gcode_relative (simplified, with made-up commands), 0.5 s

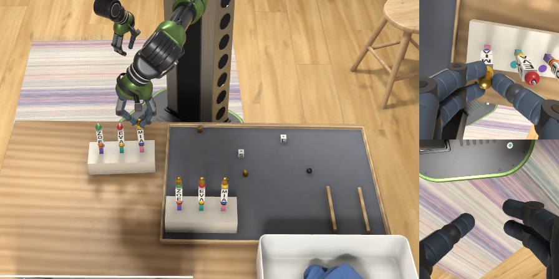R 73 -199 641, 0 -1 -100, 100 0 0, 27, tips 0 -23 145, 12 22 147, -12 22 147. L 565 358 986, -1 0 -100, 72 -70 -1, 4, tips 0 10 145, 12 -11 146, -12 -11 146. Base. Camera 1330 1181 2102, -54 -42 -73, -63 78 2

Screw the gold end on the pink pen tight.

T1 G91 G1 X0.0 Y0.0 Z0.0 A0.0 B0.0 C0.0 S27.2
T2 G91 G1 X-2.8 Y-0.8 Z0.3 A-0.2 B0.0 C-47.1 S0.0
